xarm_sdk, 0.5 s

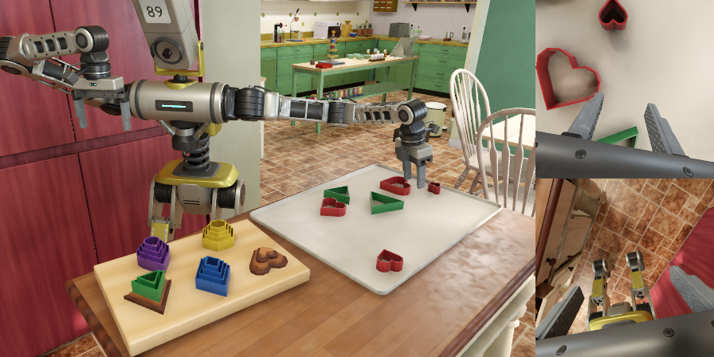R 324 -107 252, 0 0 -100, 0 -100 0, 110. L 127 723 75, -8 19 -98, 90 43 0, 53. Base. Camera 1269 465 546, -91 -14 -40, -15 99 1
right.set_servo_cartesian([324.2, -106.6, 252.1, -179.9, 0.0, 0.0])
right.set_gripper_position(850)
left.set_servo_cartesian([127.0, 723.1, 74.9, 179.8, -11.8, 115.5])
left.set_gripper_position(408)
base.move(0.0, 0.0, 0.0)

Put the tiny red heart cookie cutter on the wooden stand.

right.set_servo_cartesian([324.3, -106.5, 251.9, -180.0, 0.0, 0.0])
left.set_servo_cartesian([52.3, 798.5, 62.7, 180.0, -10.0, 128.9])
base.move(0.0, 0.1, 0.0)
